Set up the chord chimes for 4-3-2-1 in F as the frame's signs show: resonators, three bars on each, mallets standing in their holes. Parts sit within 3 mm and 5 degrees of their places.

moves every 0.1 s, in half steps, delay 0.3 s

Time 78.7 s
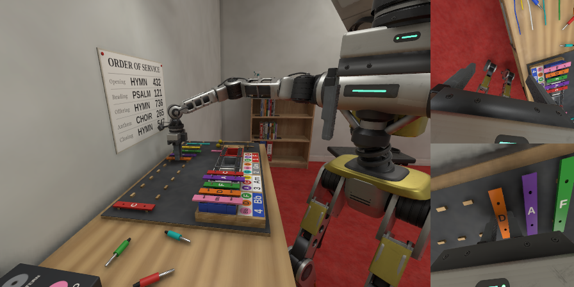C517 R456581459500600501518500598023e523504477 L551519306500600500426500567110e616478278

R591468461
R594470461
R595470462
R596470461
R595470460
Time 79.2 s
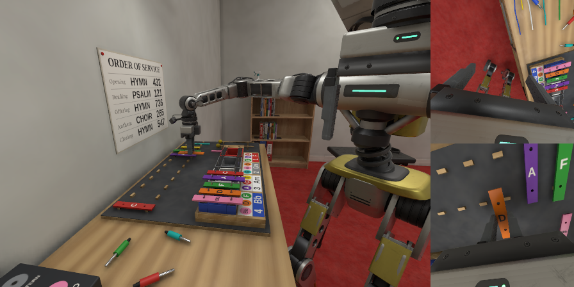C517 R474571451499600500517500598023e534504490 L551519306500600500426500567110e616478278

R594472461
R592480462
R584494465
R559516475
R533530484
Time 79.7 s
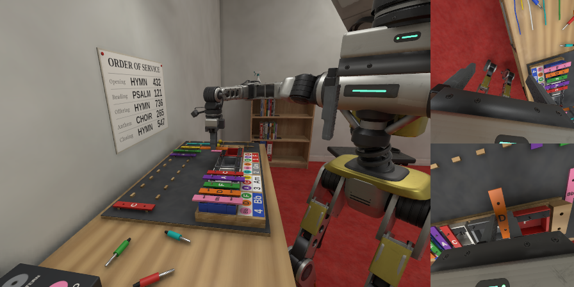C517 R500563441499600500517500598023e544509498 L551519306500600500426500567110e616478278

R515524493
hold
hold
hold
R500512500500502500500
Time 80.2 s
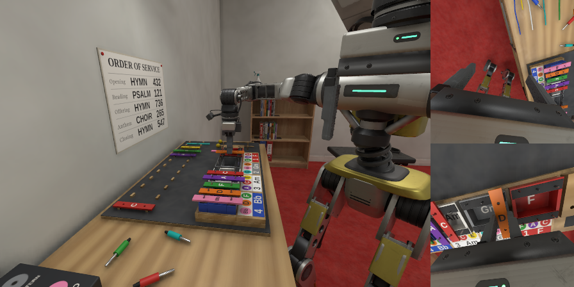C517 R514566435500600500518500598023e546509499 L551519306500600500426500567110e616478278

R499522498500502503500
R499524498
R500520500500500500510
R500512500500500500504
hold
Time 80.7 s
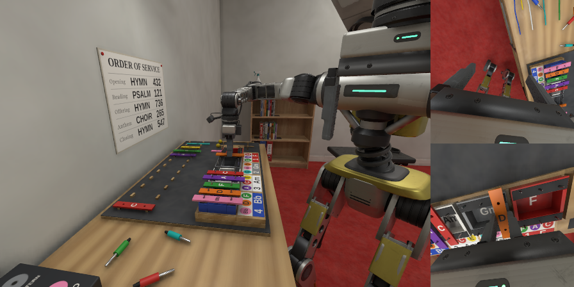C517 R514569435499600500519500598023e546509499 L551519306500600500426500567110e616478278

hold
hold
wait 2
R500490500
R498480501
R490466507
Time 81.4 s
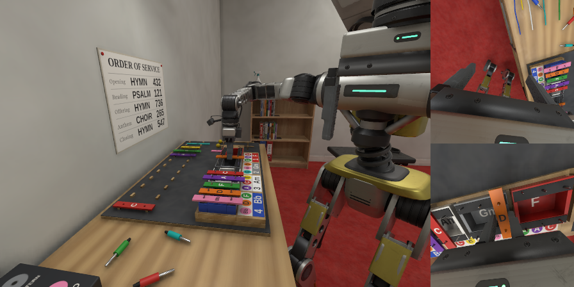C517 R514572434499600500518500598027e546509499 L551519306500600500426500567110e616478278

R479458516500500500511
R458468530e506508501
R437486543e504510502
R426502552
R424514556502500499500
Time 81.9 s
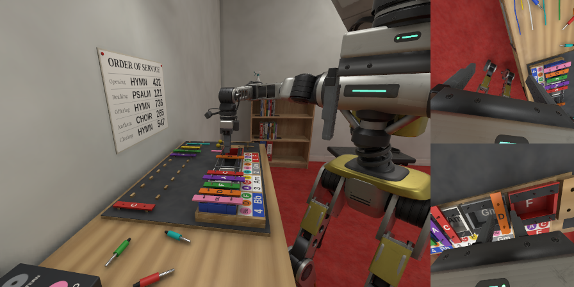C517 R510564437499600500518500598038e547509499 L551519306500600500426500567110e616478278

R424518556
R421520555
R421520555
R421518555
R421518555
